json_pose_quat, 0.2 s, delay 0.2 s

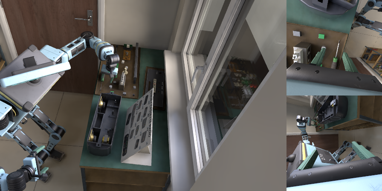R 397 -322 233, -6 85 -52, 36 -47 -80, 110. L 377 425 120, -17 -6 -98, -94 -30 18, 56. Base. Camera 943 -758 1461, -15 65 -75, 92 36 13
{"right": {"position": [0.397, -0.322, 0.233], "rotation": [0.483, -0.855, -0.176, -0.065], "gripper": 0.110}, "left": {"position": [0.377, 0.425, 0.120], "rotation": [0.074, 0.806, -0.586, -0.050], "gripper": 0.056}, "base": [0.000, 0.000, 0.000]}

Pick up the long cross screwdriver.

{"left": {"position": [0.324, 0.496, 0.098], "rotation": [0.085, 0.806, -0.583, -0.059]}}
